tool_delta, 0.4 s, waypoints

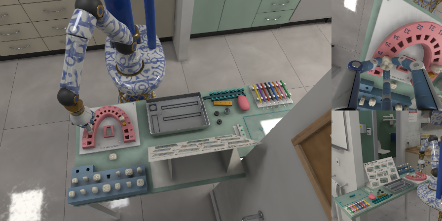R -361 946 456, 0 100 0, 100 0 4, 26, tips 0 -21 146, 18 11 146, -18 10 146. Base. Camera 1030, 0 87 50, 100 0 0

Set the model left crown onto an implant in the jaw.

R500501503500500500485t500506498i492496497m508495497 B500500500
